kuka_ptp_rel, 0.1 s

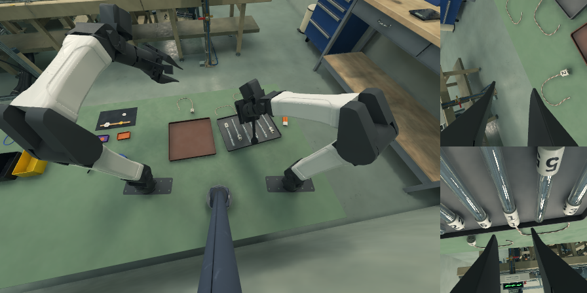R joints 35 -6 129 20 102 13, 354 -127 61, 59 16 -79, -30 95 -4, 40. L joints 7 -7 91 54 63 65, 396 146 282, 53 -52 -67, -50 44 -74, 42. Camera -95 -1 627, 48 -1 -88, -2 -100 0

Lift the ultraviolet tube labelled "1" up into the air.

R: PTP_REL {A1 -0.69, A2 2.04, A3 0.57, A4 -2.21, A5 -0.72, A6 0.12}
R: GRIP(40.3)
